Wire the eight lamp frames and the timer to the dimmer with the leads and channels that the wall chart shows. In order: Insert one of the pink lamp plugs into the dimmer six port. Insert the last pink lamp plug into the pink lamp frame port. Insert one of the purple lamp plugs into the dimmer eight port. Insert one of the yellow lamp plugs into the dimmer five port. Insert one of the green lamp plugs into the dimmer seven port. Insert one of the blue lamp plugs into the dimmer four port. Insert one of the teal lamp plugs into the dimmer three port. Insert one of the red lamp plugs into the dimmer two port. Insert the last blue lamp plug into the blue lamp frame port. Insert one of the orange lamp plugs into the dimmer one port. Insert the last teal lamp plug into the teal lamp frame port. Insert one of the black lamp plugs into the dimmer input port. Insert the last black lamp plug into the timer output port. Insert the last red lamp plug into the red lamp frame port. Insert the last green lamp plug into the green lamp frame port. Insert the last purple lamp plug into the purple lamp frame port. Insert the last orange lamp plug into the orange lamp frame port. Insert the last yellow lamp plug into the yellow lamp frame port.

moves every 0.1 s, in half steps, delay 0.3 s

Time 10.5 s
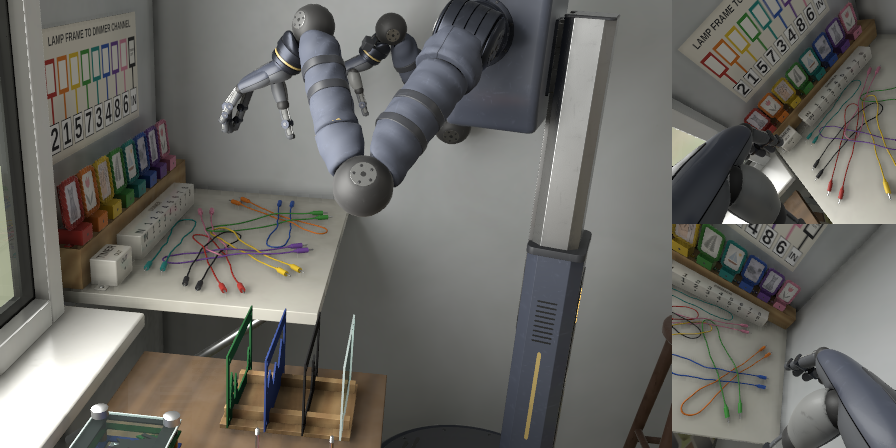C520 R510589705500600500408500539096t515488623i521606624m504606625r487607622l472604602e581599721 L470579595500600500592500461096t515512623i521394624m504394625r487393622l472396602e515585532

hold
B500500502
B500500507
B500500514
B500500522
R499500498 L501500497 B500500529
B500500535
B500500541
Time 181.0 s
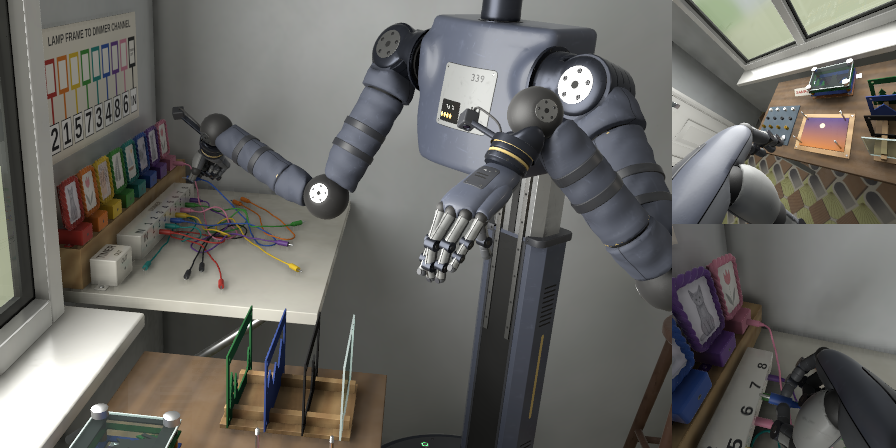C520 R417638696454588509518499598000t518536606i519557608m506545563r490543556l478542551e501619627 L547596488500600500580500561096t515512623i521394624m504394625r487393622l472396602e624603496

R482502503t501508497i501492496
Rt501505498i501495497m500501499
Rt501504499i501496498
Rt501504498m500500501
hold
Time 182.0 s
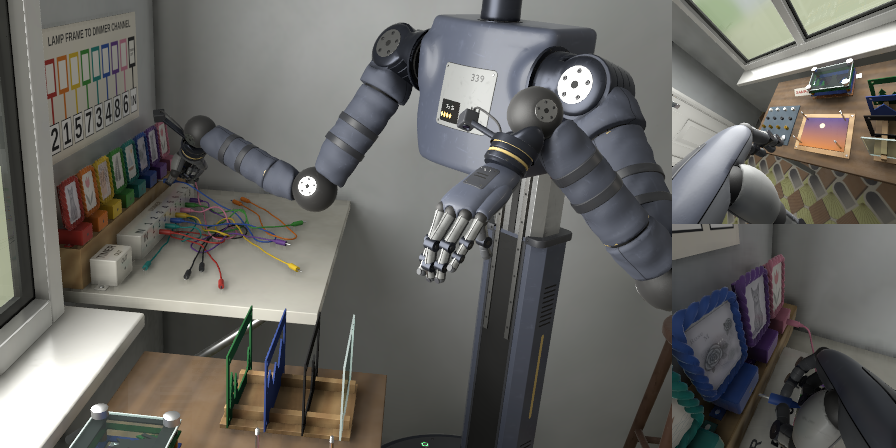C520 R407639696452588506511500599001t518535606i519557608m506545564r490543556l478542551e495617630 L547596488500600500580500561096t515512623i521394624m504394625r487393622l472396602e624603496

R487500500
R491500504
R494500502
Rt501505498i500495497
Rt501506497i500494496m500500499
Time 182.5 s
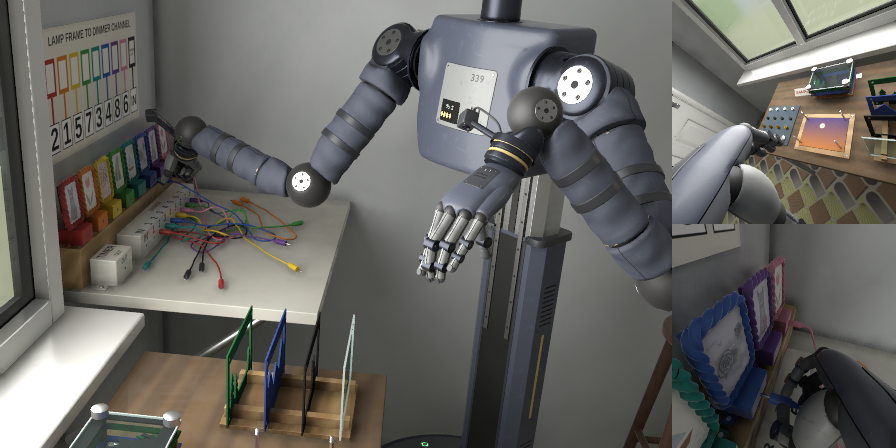C520 R403639696452587509517500599001t518535606i519557608m506545564r490543556l478542551e492615630 L547596488500600500580500561096t515512623i521394624m504394625r487393622l472396602e624603496

Rt502507497i501493496
R498500501498502501500t502510495i502491495
R497500499t503515492i503486492m500500501r500500501
R496500500500502500500t503517490i503484490
R494500500500502500500t503518490m500501500r500500499
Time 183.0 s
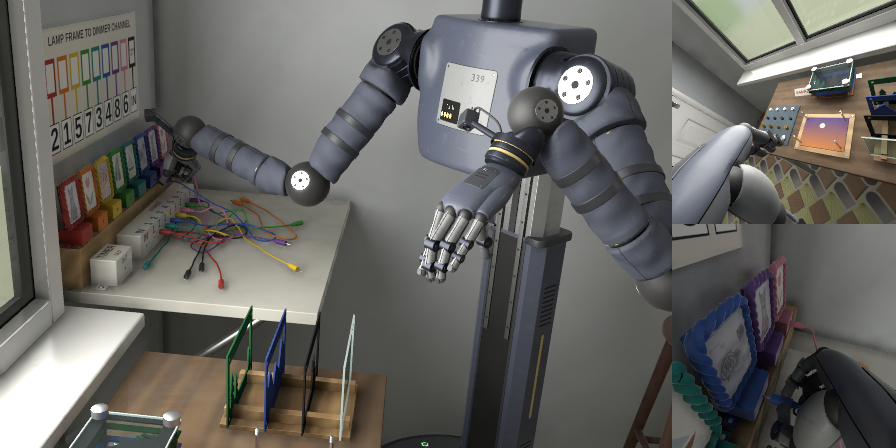C520 R403639696452587509517500599000t517535606i519557607m506545563r490543556l478542551e492615630 L547596488500600500580500561096t515512623i521394624m504394625r487393622l472396602e624603496

R492500501500504500500i504484489m500500499r500500499
R490500502500506500500
R490500502500506500500
R492500501500506500500
R490500502500506500500
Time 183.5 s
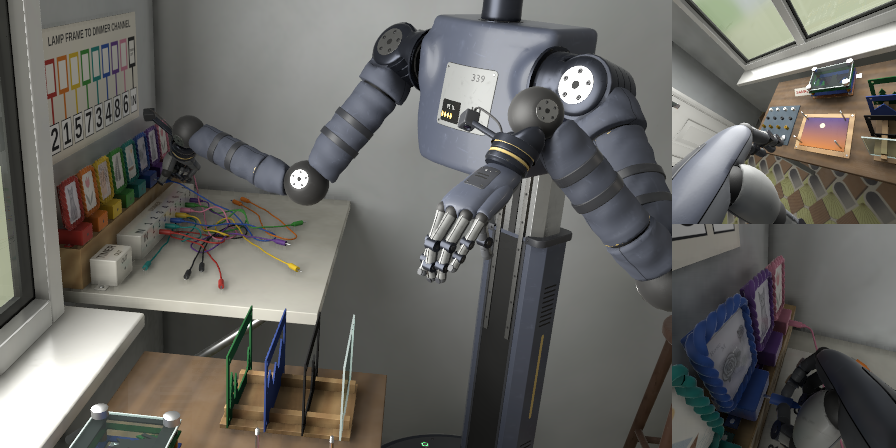C520 R402639696452587510520500598000t517536606i518557608m506545563r490543556l478542551e491614630 L547596488500600500580500561096t515512623i521394624m504394625r487393622l472396602e624603496

R488500502500506500500
R485500501500506500500
R484500502500506500500
R481500501500506500500
R477500502500504500500
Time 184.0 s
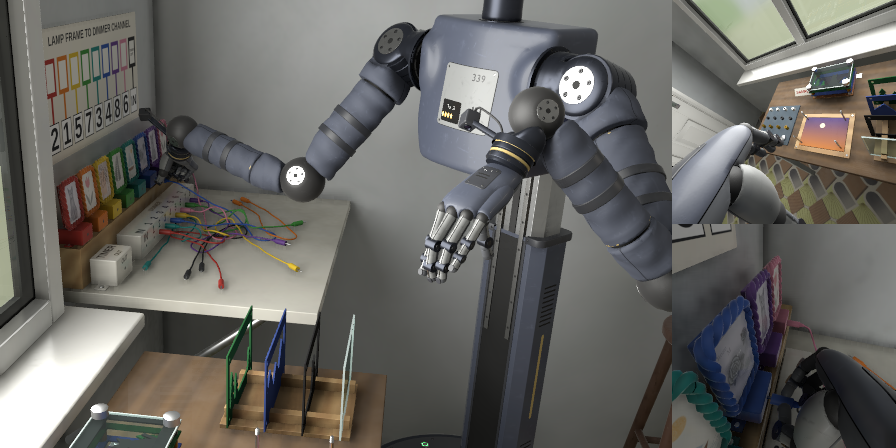C520 R401639696453587512526500597000t516536606i518557608m506545563r490543556l478542551e489612630 L547596488500600500580500561096t515512623i521394624m504394625r487393622l472396602e624603496

R475502501500502500500
R477502500
R480500499
hold
R481500501
